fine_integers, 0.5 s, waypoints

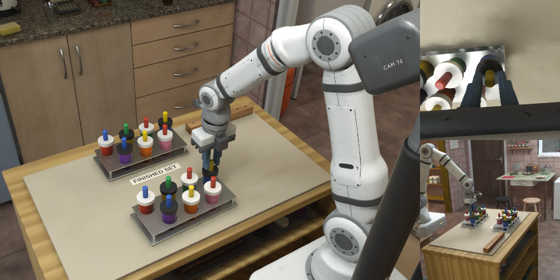R 474 101 1019, 4 0 -100, 5 -100 0, 23. Base. Camera -305 631 1815, 66 -44 -61, -53 -85 5
47427,10064,101850,31365,741,628,2263,0,0,0

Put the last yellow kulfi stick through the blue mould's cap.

46568,9961,105788,31367,741,645,2263,-3,4,-3
